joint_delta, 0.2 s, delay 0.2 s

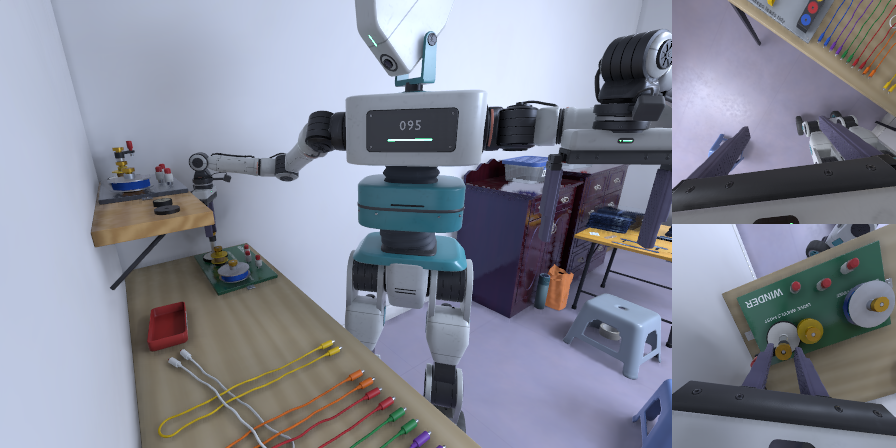R joints -56 38 83 78 61 -99 5, -26 -723 119, 0 0 -100, 93 36 0, 38. L joints 99 72 -79 123 -76 105 -127, 350 311 319, 0 0 -100, 0 -100 0, 128. Torso joints 390. Base. Camera 935 51 515, -91 -27 -32, -28 96 -3

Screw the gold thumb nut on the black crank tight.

R493502499497507504032500 B500500500
